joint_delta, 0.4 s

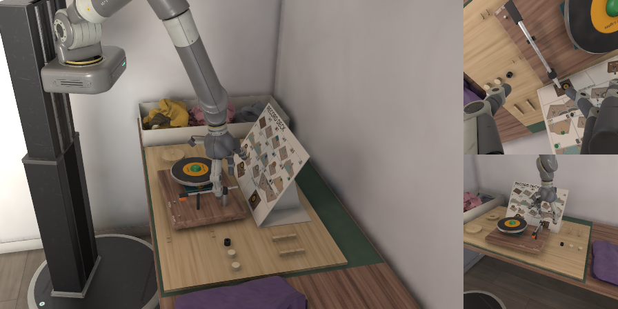R joints 39 52 18 111 -47 16 -67, 548 -192 177, 15 0 -99, 24 97 4, 108, tips 0 -71 176, 30 125 157, 0 60 178, -30 125 157. Torso joints 968. Base. Camera 602 -1379 959, -3 87 -50, 100 5 3

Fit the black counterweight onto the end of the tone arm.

R358482335530602357734471t500513500i500500500m500482500r500499500 B500500500
